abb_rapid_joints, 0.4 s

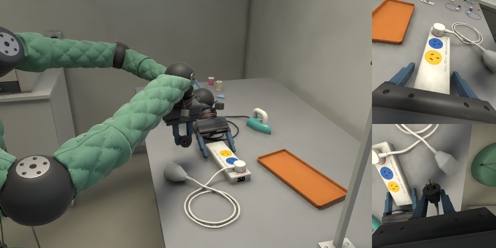R joints 81 -5 -83 84 -101 92 -44, 661 361 102, 2 7 -100, -74 -67 -6, 30. L joints 30 75 -42 105 -73 37 -43, 753 462 18, 52 -60 -61, -76 -65 0, 93. Torso joints 542. Camera 1001 -460 610, -33 83 -46, 93 37 0
T_ROB_R: MoveAbsJ [80.7,-5.5,-83.5,84.1,-101.4,92.2,-44.2], vmax, fine, tool0;
T_ROB_R: g_MoveTo 30.1;
T_ROB_L: MoveAbsJ [30.2,75.3,-42.3,105.3,-72.9,37.0,-42.6], vmax, fine, tool0;
T_ROB_L: g_MoveTo 92.6;
Set_torso [541.6];

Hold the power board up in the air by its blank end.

T_ROB_R: MoveAbsJ [80.7,-5.5,-83.5,84.0,-101.4,92.2,-44.2], vmax, fine, tool0;
T_ROB_R: g_MoveTo 0.0;
T_ROB_L: MoveAbsJ [30.4,75.2,-42.4,105.2,-73.1,37.4,-42.4], vmax, fine, tool0;
T_ROB_L: g_MoveTo 30.5;
